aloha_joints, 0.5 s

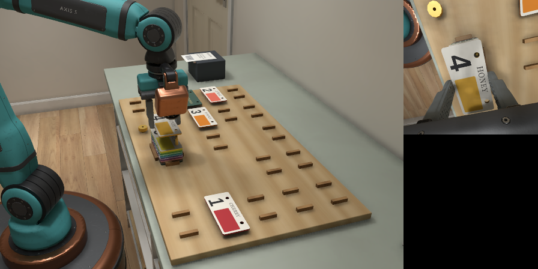R joints 6 -17 119 0 78 61, 478 -40 105, 0 0 -100, 92 40 0, 54. Camera 664 -916 565, -9 87 -49, 99 11 0
[0.099, -0.292, 2.079, 0.005, 1.356, 1.061, 0.49]

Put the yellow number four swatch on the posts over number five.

[0.102, -0.289, 2.083, 0.001, 1.348, 1.057, 0.40]
